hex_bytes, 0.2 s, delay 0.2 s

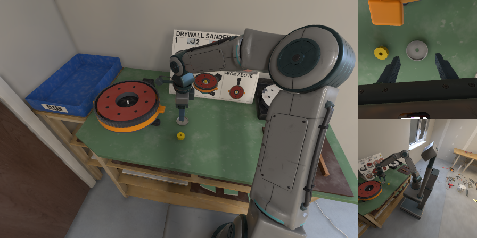R 13 523 509, 0 100 0, 5 0 100, 67. Base. Head 8 48. Camera 592, 0 75 66, 100 0 0

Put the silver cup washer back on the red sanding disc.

80080080080080080064C800800800800800
